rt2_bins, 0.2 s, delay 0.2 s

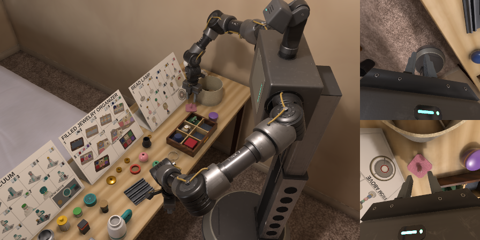R 392 -473 81, 0 1 -100, -86 51 0, 39. L 456 302 133, 0 0 -100, 8 -100 0, 20. Base. Camera 378 1030 1410, 4 -70 -71, -100 -6 1

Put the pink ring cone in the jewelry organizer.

0 128 128 128 128 128 128 165 128 128 128 128 128 128 209 128 128 128
